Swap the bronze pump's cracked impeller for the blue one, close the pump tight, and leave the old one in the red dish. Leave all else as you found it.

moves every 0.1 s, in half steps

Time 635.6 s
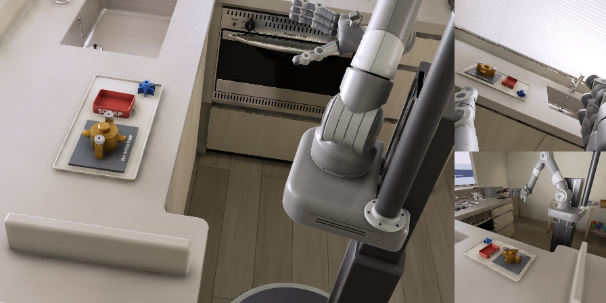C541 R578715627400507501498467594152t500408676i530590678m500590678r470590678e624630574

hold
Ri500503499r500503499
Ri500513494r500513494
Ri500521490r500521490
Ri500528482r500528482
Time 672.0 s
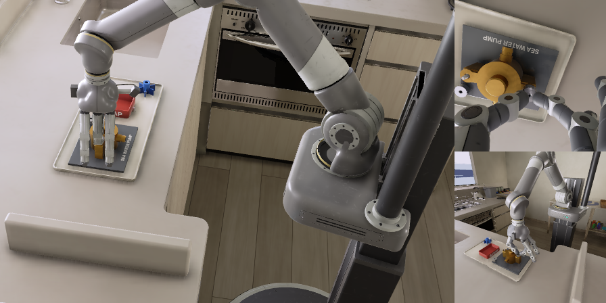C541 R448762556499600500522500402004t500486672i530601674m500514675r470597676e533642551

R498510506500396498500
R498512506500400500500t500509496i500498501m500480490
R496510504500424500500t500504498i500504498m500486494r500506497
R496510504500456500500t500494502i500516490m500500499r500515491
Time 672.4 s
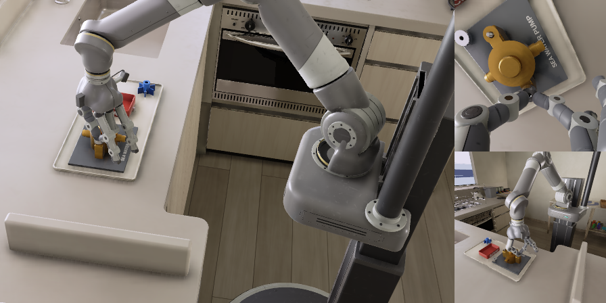C541 R449762556500600500580500440004t500486672i530598675m500514675r470598675e534644557

R496512504500470500500t500487504i500520488m500510503r500524484
R496510504502472500500t500484504i500519488m500512503r500521485
R498510502500474500500t500482505i500514489m500514504r500514489e501512520
R500512500500474500500m500513504r500507494e503516528
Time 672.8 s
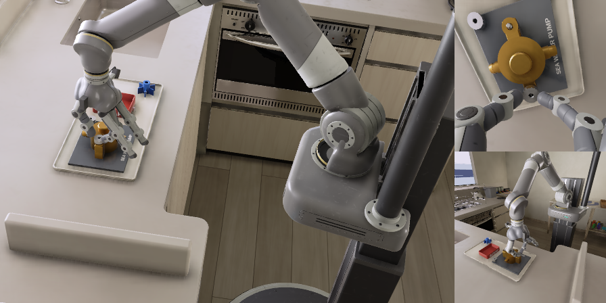C541 R448763556500600500592500460026t500474675i530620661m500524677r470621660e534645560

R502506500500472500500t500496501m500507502e508522542
R502500498500476500500t500501500m500499500e510534562
R500500502500484500500e510534558
R500496504500508500500e507522536
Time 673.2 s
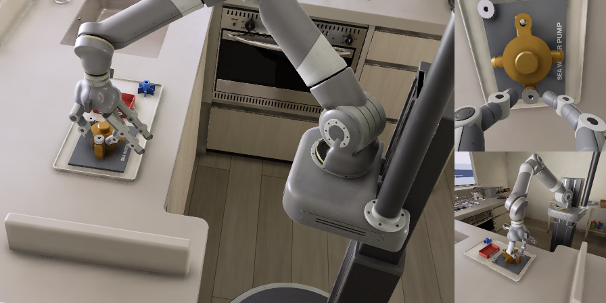C541 R448764556500600500597500477034t500471676i530624657m500528679r470624657e536651571

R500488500500554500500e506500506
R500484498500590500500e501480478
R500488498500600500500e496470460
R500494500500600500500
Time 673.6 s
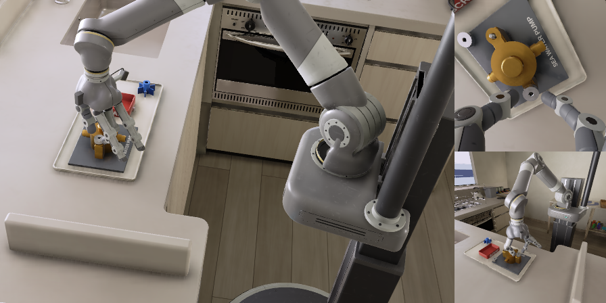C541 R448761556500600500569500428032t500472676i530624657m500527678r470624657e536649568

R500498500500600500500
R500500500500602500500
R500500500500604500500
R502500500500604500500
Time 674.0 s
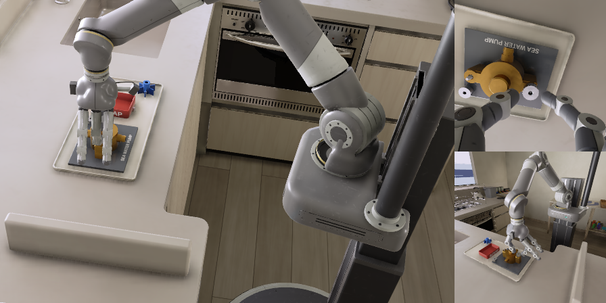C541 R448761556500600500497500400032t500472676i530624657m500527678r470624657e535645562

R502500500500602500500
R500498500500602500500
R500500500500602500500
R500504500500602500500
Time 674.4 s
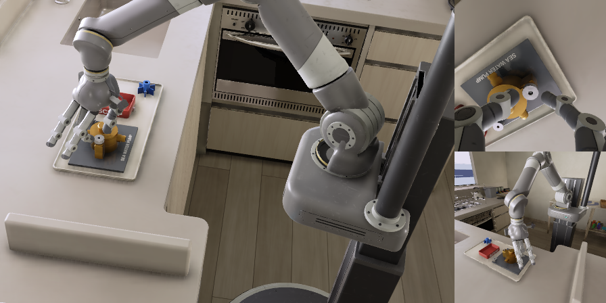C541 R448761556500600500427500432032t500472676i530624657m500527678r470624657e534643556

R500508500500602500500
R500510500500602500500e493498480
R500512500500604500500
R502510500500606500500
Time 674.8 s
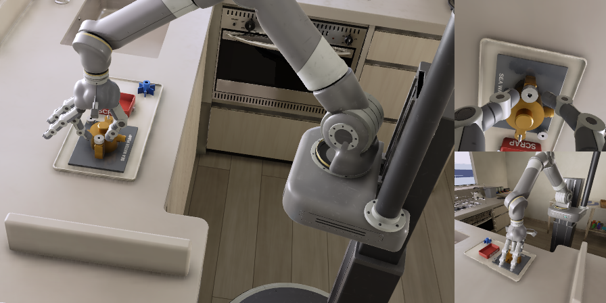C541 R448763556501600500400501506032t500472676i530624657m500527678r470624657e532642550

R500506500500606500500
R500502498500606502500
R500500500500606502500t500501500m500498500
R502498500500582500500t500506500m500494500
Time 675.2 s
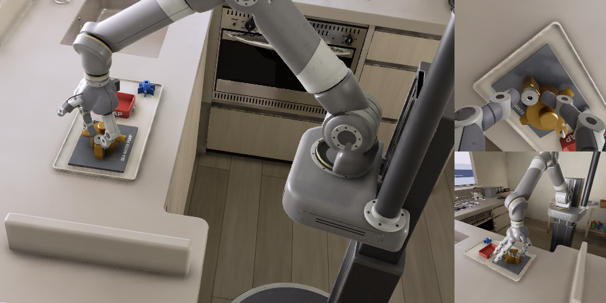C541 R448764556500600500437500577032t500472676i530624657m500527678r470624657e531641543

R500500500500544500500
R500500500500516500500t500506500m500494500
Rt500501499m500498499
Rt500513495i500496503m500480492r500496503
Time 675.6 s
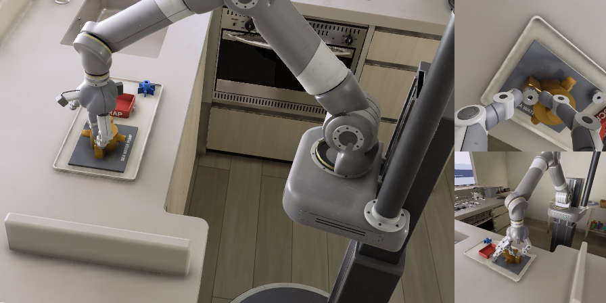C541 R448764556500600500454500589022t500476676i530624657m500522679r470624657e530641541

Rt500523490i500493506m500465482r500493506
Rt500527487i500493506m500460478r500493506
R500498500500470500500t500527487i500492506m500460478r500492506
R500498500500424500500t500526488i500492506m500461479r500492506
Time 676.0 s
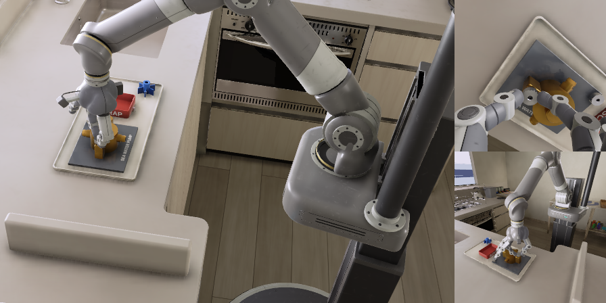C541 R448764556500600500446500584018t500478675i530617663m500520677r470617663e530641542

R500498502500400500500t500526488i500492506m500460478r500492506
R500498502500394500500t500527488i500492505m500459478r500492505e507504536
R500498500500394500500i500492505r500492505
R500498502500396500500i500492505r500492505
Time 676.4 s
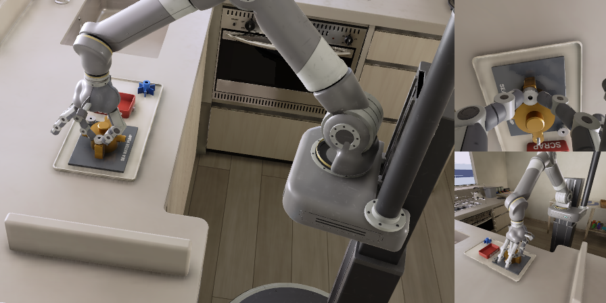C541 R448764556500600500402500520018t500478675i530607670m500520677r470607670e532642549

R500498502500396500500i500492505r500492505
R498498500500396500500i500492504r500492504
R498498502500396500500
R500498502500396500500
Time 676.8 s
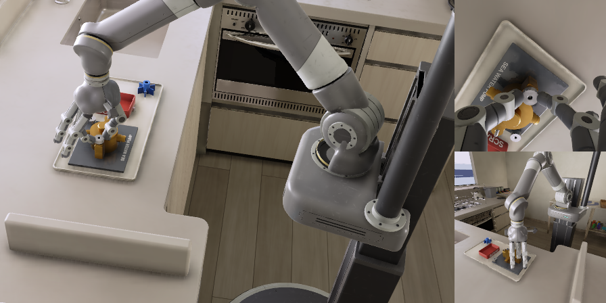C541 R448764556500600500418500443018t500478675i530598675m500519677r470598675e533644555

R500498500500396500500t500526488i500496502m500460478r500497501
R498498500500396500500e507514532
R498498500500398500500
R498498502500400500500
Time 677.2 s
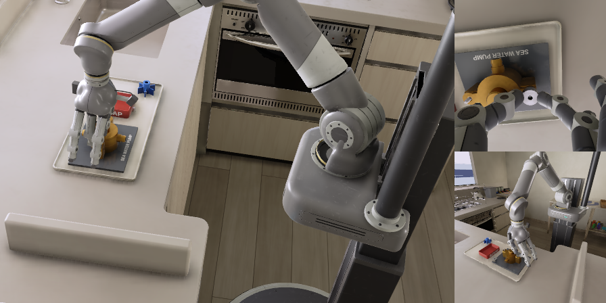C541 R448764556500600500484500401018t500478675i530595676m500520677r470595676e534646562

R498498500500400500500
R500498500500400500500e507516532
R500500500500396500500e510536562
R500500500500392500500t500520492m500469485e513558582
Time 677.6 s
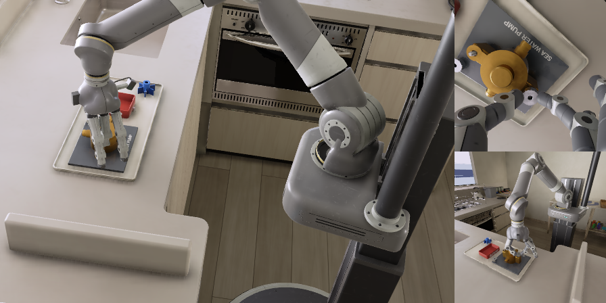C541 R448764556500600501559500419018t500478675i530594677m500520677r470595676e536651570

R500498500498396500500t500507498m500489497e513568580
R498498500498404500500t500499500m500501500e510562564
R498498500500434500500t500498500m500502500
R500500500500474500500t500497499m500502499
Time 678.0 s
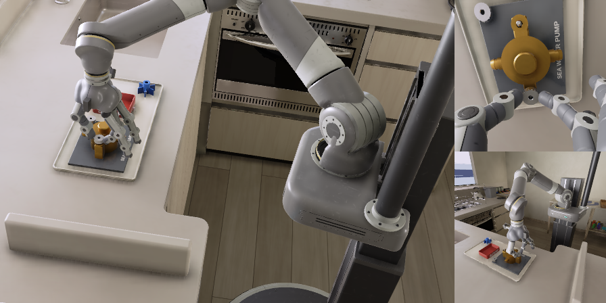C541 R448763556500600500597500475023t500477675i530594677m500523678r470595676e538663583

R502494498500528500500t500497500m500501499e499472478
R502486500500580500500t500497500e496436440
R500484498500602500500m500501500e491422414
R500488498500602500500i500511494m500502500r500511494e491440422
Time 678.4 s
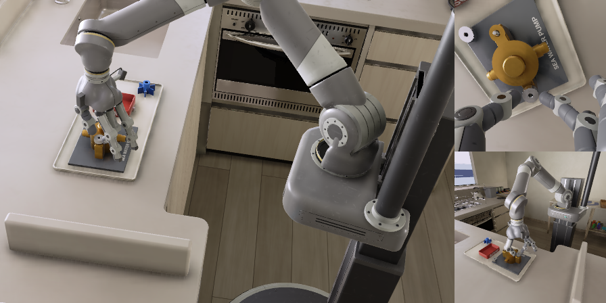C541 R448761556500600500575500434026t500474675i530594677m500524677r470595676e537652572

R498494502500600500500t500498500i500517491r500519489e494466450
R500500504500598500500t500498501i500517491r500520488
R502500502500598500500i500516489r500518488
R502500498500600500500i500513490r500511492
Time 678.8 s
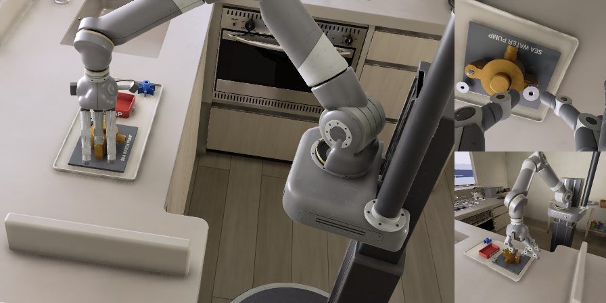C541 R448761557500600500507500400030t500472676i530612667m500525678r470615664e536646563

R500500498500602500500i500510492r500509493
R500500500500604500500i500508493
R500498500500604500500
R500502498500602500500
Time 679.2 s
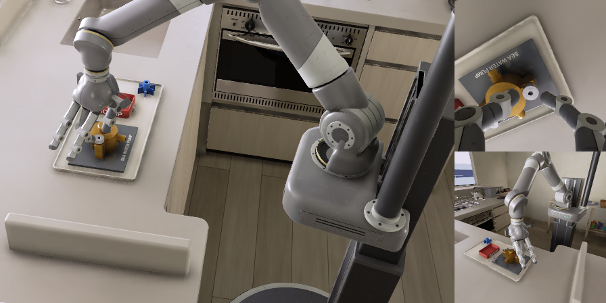C541 R448761556500600500433500425030t500472676i530623658m500525678r470624658e535643557

R500506500500602500500i500502499e493496482
R500510500500602500500
R502512500500602500500
R502510500500604500500
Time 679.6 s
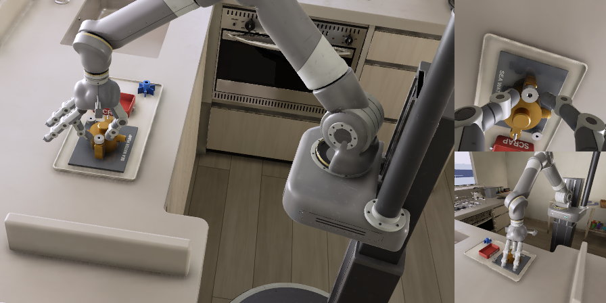C541 R448763556500600500400500495030t500472676i530625657m500525678r470624658e533642552

R500506500500604500500
R500504500500602500500
R500502500500604502500
R500500500500600502500t500505500m500497501
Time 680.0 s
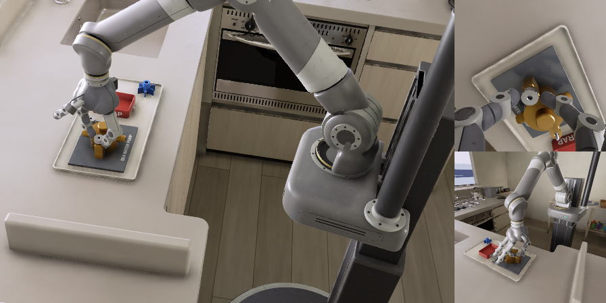C541 R448764556500600500428500569030t500472676i530625657m500525678r470624657e531641545

R500498500500566500500m500496501
R500498500500530500500t500505500
R500500500t500502500m500494500
Rt500509497i500499501m500487495r500498501
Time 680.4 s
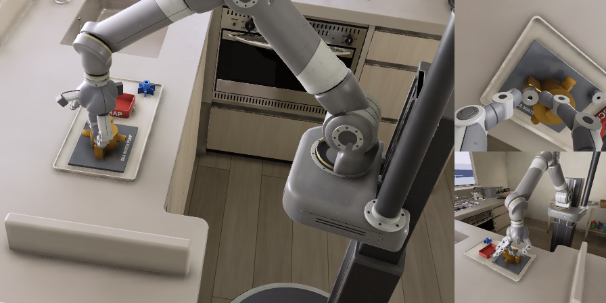C541 R448764556500600500454500589024t500475676i530625657m500522679r470624657e530641542

Rt500521491i500495504m500469485r500495505
Rt500530485i500492506m500457475r500493506
R500500500500492500500t500527487i500492506m500461478r500492506
R500498500500456500500t500528487i500492506m500460478r500492506
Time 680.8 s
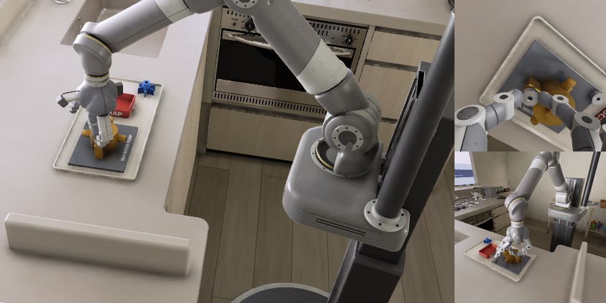C541 R448764556500600500451500587019t500478675i530617663m500520677r470618663e530641543

R500498502500416500500t500529486i500492506m500457476r500492506
R500498502500398500500t500530486i500492505m500457475r500492505e509504536
R500498502500396500500i500492505r500492505
R500498502500394500500i500492505r500492505
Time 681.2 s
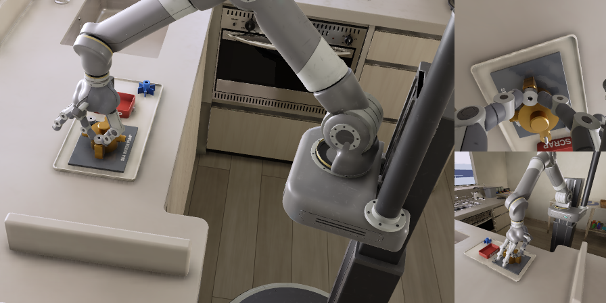C541 R448764556500600500406500534019t500478675i530608669m500520677r470608670e532642549

R500498502500394500500i500492505m500457476r500492505
R500498502500396500500i500492505r500492505
R500498502500396500500t500529486i500492504r500494503
R498498502500396500500
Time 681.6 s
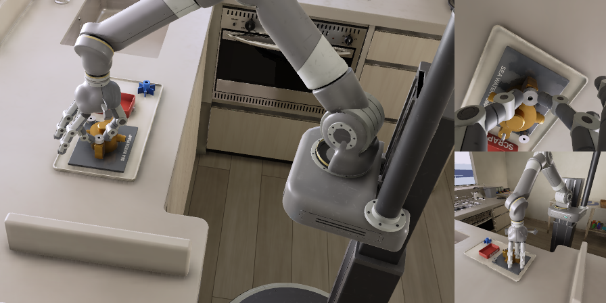C541 R448764556500600500411500455018t500478675i530600674m500520677r470599675e533643555

R498498502500396500500
R498498502500394500500i500497501m500458476r500498501
R498498502502396500500e505514530
R498498502502400500500
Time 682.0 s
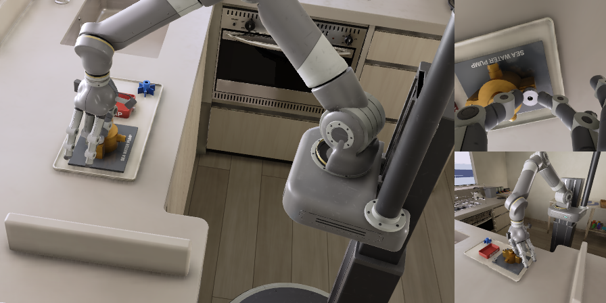C541 R448764556500600500471500404018t500478675i530595676m500520677r470597676e535646561

R498498502500400500500
R498498500500400500500e505516530
R498498500500398500500e508534554
R498498500500394500500e513556580
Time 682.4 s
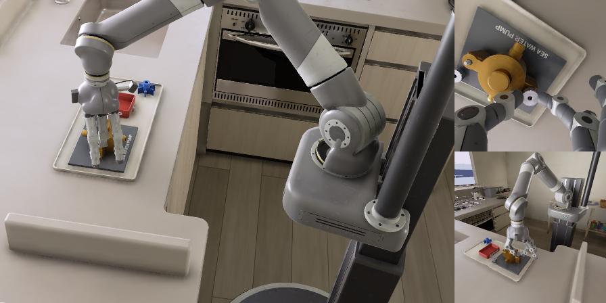C541 R448764556500600500547500411018t500478675i530594676m500520677r470596676e536651570

R498498500500394500500t500518493m500472488e513570584
R498498500500398500500t500503499m500495499e510566566
R498498500500410502500t500499500m500501500e505540536
R498498500500444502500t500497500m500502500
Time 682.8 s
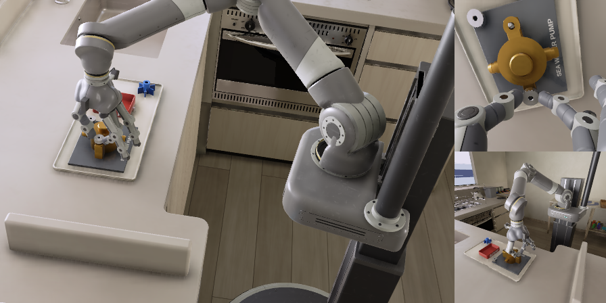C541 R448764556500600500595500469022t500477675i530594676m500522678r470596676e538663583

R500498498500488500500t500496500m500502499
R502492498500544498500e497460466
R502484500500586500500t500499500e493424430
R500484498502600500500t500499500i500509496m500501500r500508496e493420414
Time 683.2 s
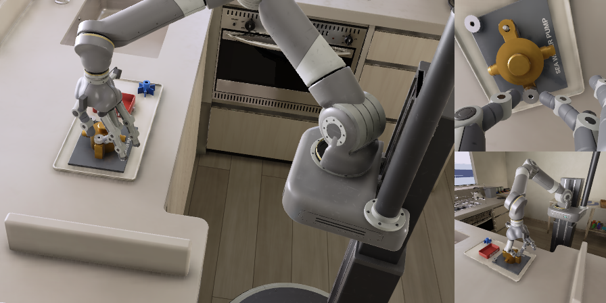C541 R448762556500600500584500446027t500474675i530594676m500524677r470596676e538655576

R500492500500600500500t500499500i500515492m500502500r500516491e491446428
R498496502500598500500i500520489r500517490
R500498502500598500500t500498501i500518488r500515490
R502500500500600500500i500515489r500512491
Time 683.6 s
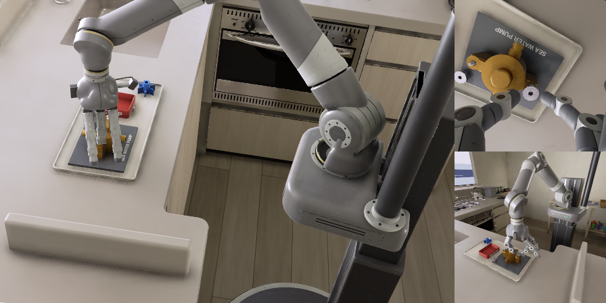C541 R448761556500600500523500403029t500473675i530614666m500526678r470613667e536647565

R502500498500602500500i500510492r500511491
R500500500500602500500i500507494m500500501r500508493
R500500500500602500500
R500500500500602500500
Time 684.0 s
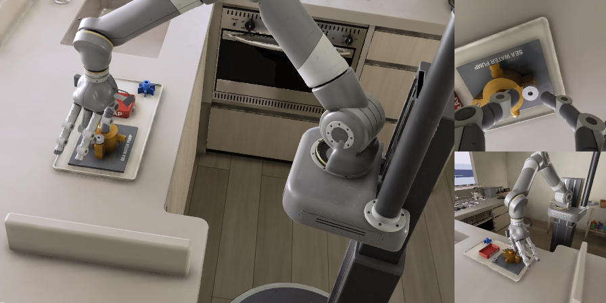C541 R448761556500600500446500416031t500472676i530624658m500526678r470623658e535644559

R502502500500602500500
R500506500500602500500r500501499e495494480
R500510500500602500500
R500512500500604500500
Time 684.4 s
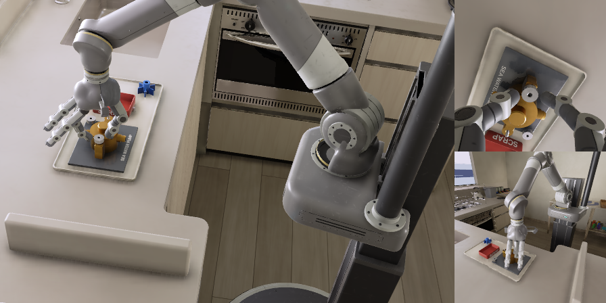C541 R448762556500600500402500479031t500472676i530624657m500526678r470624657e533643553

R500510500500604500500
R502506500500602500500
R502502500500602500500
R500500500500606502500
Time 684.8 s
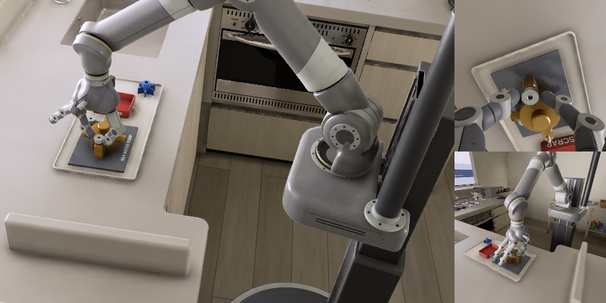C541 R448764556501600500417501556031t500472676i530624657m500526678r470625657e531642547

R500500500500596502500t500506500m500494500
R500500500500558500500
R500500500500524500500m500494500
Rt500502499m500496499
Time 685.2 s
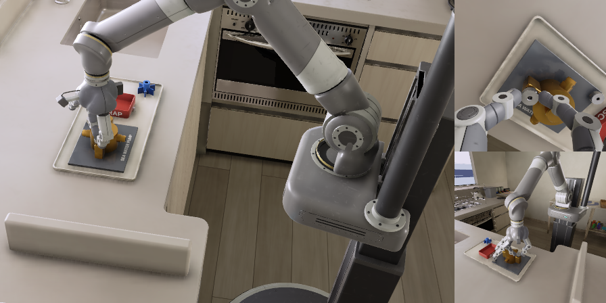C541 R448764556500600500453500588023t500476676i530624657m500522679r470625657e531641543

Rt500514494i500496504m500479491r500496504
Rt500524489i500493506m500464481r500493506
Rt500526488i500493506m500462479r500493506
R500498500500486500500t500527488i500492506m500461479r500492506
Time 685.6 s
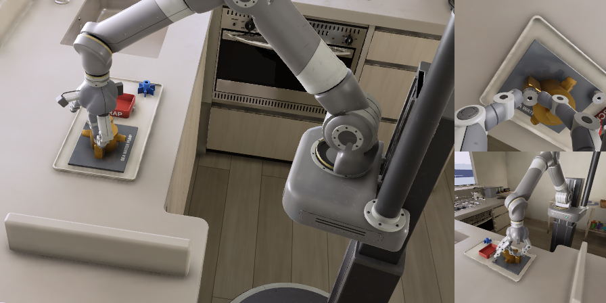C541 R448764556500600500453500589019t500478675i530619662m500519677r470619662e531641543

R500498500500446500500t500528487i500492506m500459477r500492506e505504522
R500498500500410500500i500492506m500458476r500492506
R500498500500398500500i500492505r500492505
R500498500500396500500i500492505m500458477r500492505
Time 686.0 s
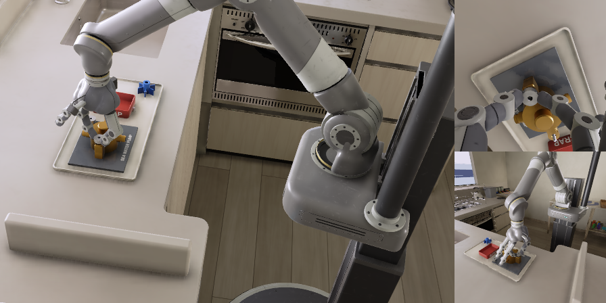C541 R448764556500600500412500548018t500478675i530610668m500519677r470611668e532642548

R500498500500396500500i500492505r500492505
R500498500500396500500i500492505m500459477r500492505
R500498500500396500500i500493504r500492505
R500498500500396500500
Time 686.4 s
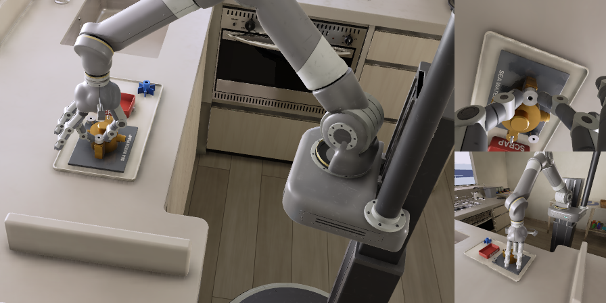C541 R448764556500600500405500470018t500478675i530601674m500519677r470601674e533643554

R500498500500394500500e505512534
R500498500500394500500
R500498500500396500500i500499500m500459478r500500499
R500496500502398500500
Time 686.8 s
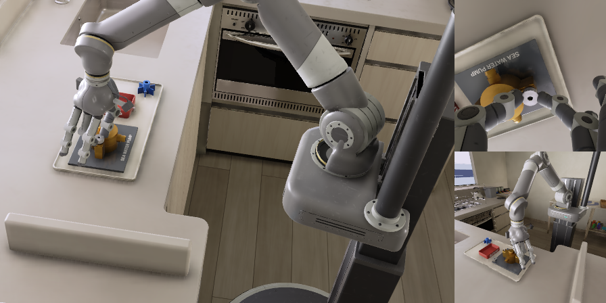C541 R448764556500600500457499410018t500478675i530599675m500519677r470598676e534646561

R500498500502400500500i500498500r500500499
R500498500500400500500t500527488i500497501r500497501
R500496502500400500500e505518534
R500498500500400500500e508528546
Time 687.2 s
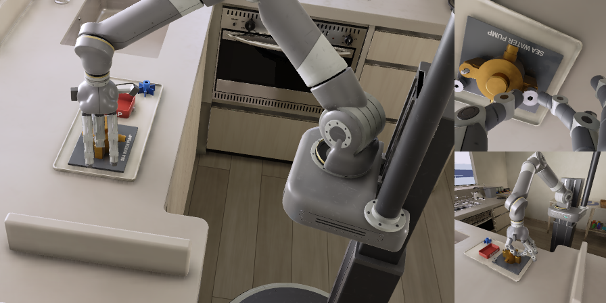C541 R448764556500600500532500405018t500478675i530596676m500520677r470596676e536649567

R500498500500400500500e508544562
R500498500500402500500t500516494m500474489e511558572
R500498500500404500500t500503499m500495499r500501500e511566570
R500498500502412502500t500499500i500501500m500501500e508554552
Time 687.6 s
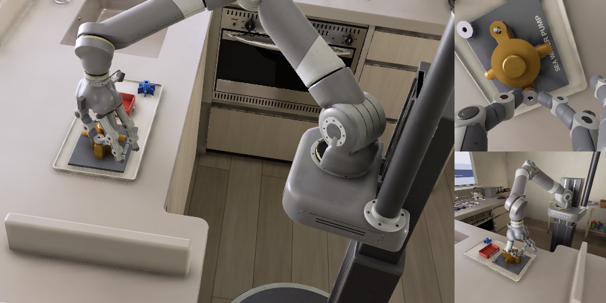C541 R448764556500600500589499454019t500478675i530595676m500520678r470595676e538661581

R500498502502444502500t500498500m500502500
R500496500500488500500t500497499m500502499
R500492498500542498500e497472476
R500486500500582498500t500497500i500499500m500501499e496438444
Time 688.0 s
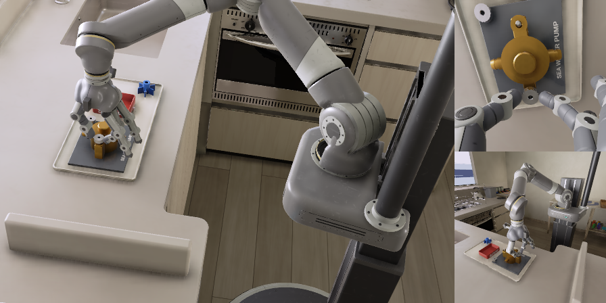C541 R448763556500600500593500463025t500475675i530596676m500523678r470596676e538661582

R500486498500598500500t500499500m500501500e493422422
R502492498500602500500t500499500i500510494m500502500r500510494e491428410
R500496502500604500500t500499501i500517491r500517490e491450426
R498496502500604502500t500498501i500517490r500517490
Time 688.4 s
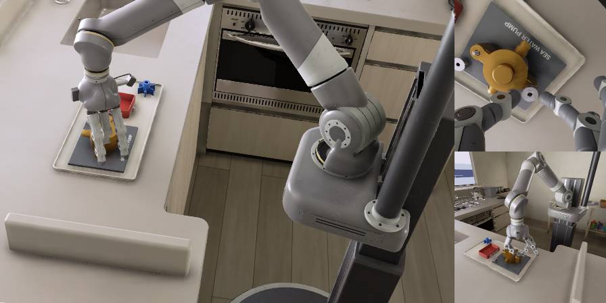C541 R448761556500600500540500409028t500474675i530603672m500525678r470603672e536647565

R500498502500602500500i500516489r500516489
R502500500500602500500i500514490r500513490
R500500498500602500500i500511491r500510492
R502500498500602500500r500507495
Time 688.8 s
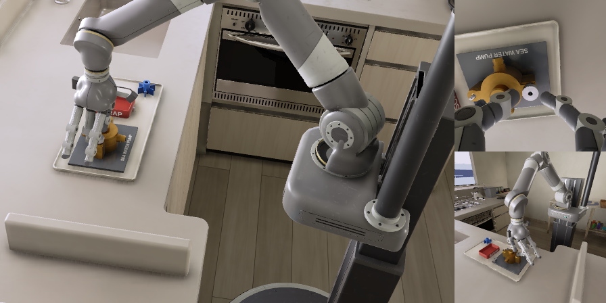C541 R448761556500600500463500407030t500472676i530621660m500525678r470621660e535644559

R500500500500604500500i500503497
R500504500500604500500
R500506500500602500500
R502510500500602500500
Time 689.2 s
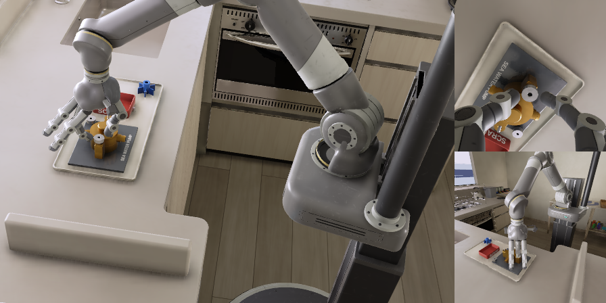C541 R448761556500600500407500463030t500472676i530624657m500525678r470625657e533642552

R500512500500602500500
R500510500500604500500
R500506500500606500500
R500502500500606502500
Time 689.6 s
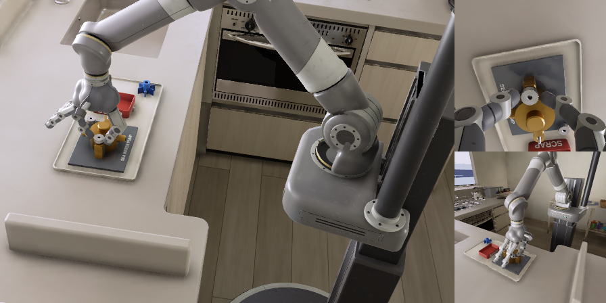C541 R448764556501600500409501541030t500472676i530624657m500525678r470624657e531642546

R500500500500608502500e497496476
R502500498500590500500t500505500m500496500
R500500500500550500500
R500500500500520500500
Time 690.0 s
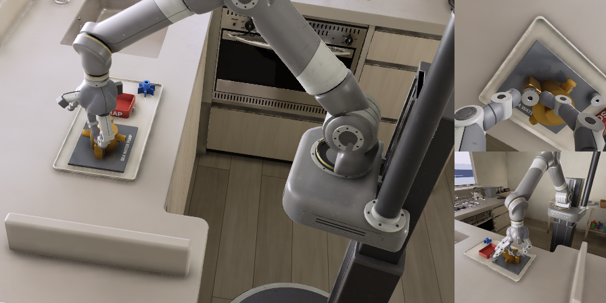C541 R448764556500600500452500587025t500475676i530624657m500523678r470624657e530641541

Rt500500501m500496501
Rt500504499m500495499
Rt500517493i500497503m500476490r500497503
R500500500t500529486i500494505m500461478r500493506
